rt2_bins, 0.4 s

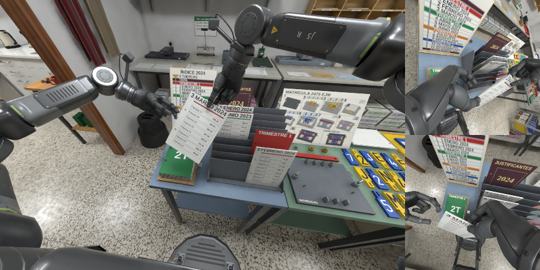R 462 43 354, -51 48 -71, 75 -14 -64, 0, tips 15 40 124, 24 53 126, 7 55 125, -10 42 56, -22 41 51. L 458 180 310, -41 -87 -29, -80 18 58, 33, tips 15 -23 124, 24 -71 126, 6 -71 125, -10 -41 66, -21 -40 59. Base. Head 8 45. Camera 75 13 600, 70 10 -71, 14 -99 0

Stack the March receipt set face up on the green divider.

0 128 128 128 128 128 128 255 128 128 128 128 128 128 128 128 128 128 128 128 128 128 128 123 121 126 128 128 136 190 128 125 128 128 133 128 128 132 128 128 128 128 128 128 128 128 128 128 128 128
